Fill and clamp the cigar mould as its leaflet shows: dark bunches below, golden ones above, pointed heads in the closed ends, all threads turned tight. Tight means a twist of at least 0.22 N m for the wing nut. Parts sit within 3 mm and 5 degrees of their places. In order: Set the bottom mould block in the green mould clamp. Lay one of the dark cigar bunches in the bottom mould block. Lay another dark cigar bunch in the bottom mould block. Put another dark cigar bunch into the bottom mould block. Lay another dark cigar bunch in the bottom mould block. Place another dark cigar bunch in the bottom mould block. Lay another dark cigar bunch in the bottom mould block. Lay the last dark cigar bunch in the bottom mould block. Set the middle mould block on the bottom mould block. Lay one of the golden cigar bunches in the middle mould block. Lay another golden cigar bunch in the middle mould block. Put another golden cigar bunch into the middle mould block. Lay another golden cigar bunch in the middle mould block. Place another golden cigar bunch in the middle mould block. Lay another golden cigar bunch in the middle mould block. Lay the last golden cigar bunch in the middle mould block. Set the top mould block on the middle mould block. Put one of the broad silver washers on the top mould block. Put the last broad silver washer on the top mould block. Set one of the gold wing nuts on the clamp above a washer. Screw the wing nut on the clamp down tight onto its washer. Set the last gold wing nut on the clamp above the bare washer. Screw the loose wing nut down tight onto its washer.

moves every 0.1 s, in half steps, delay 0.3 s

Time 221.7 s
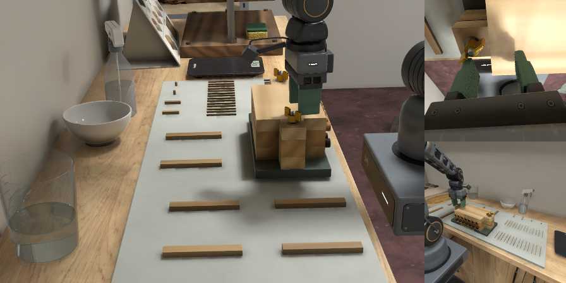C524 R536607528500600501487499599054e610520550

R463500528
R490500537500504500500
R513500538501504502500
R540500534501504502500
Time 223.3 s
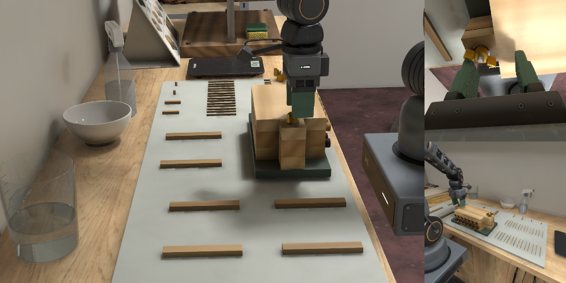C524 R533608525501600501497499600054e606520549

R527500477501502502461
R542500467
R534502474
R518502486
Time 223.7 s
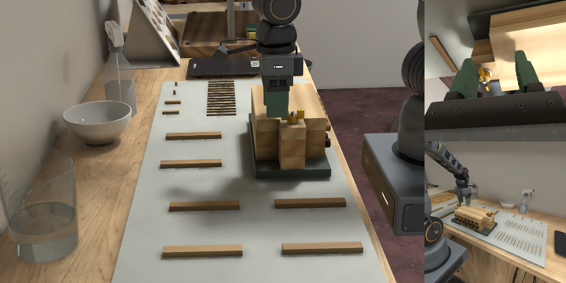C524 R524608527501600501500499600054e598521547

hold
hold
hold
hold
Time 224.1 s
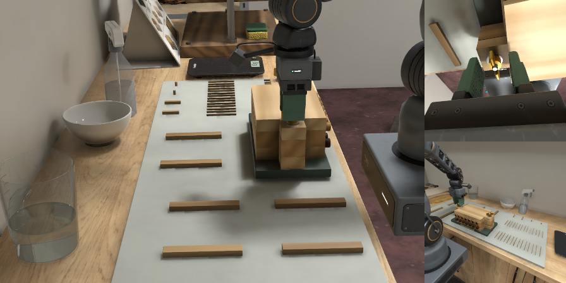C524 R531608521500600501500499600035e603520548

hold
R500500500500524500500
R498500501498548501500
R498500501498560501500
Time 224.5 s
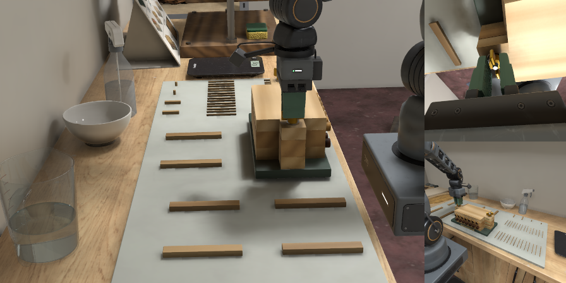C524 R531608521500600501500499600015e603520548

R500500500499560498500
R500500500499556498497
R500500500500552500492
R500500500501546502497
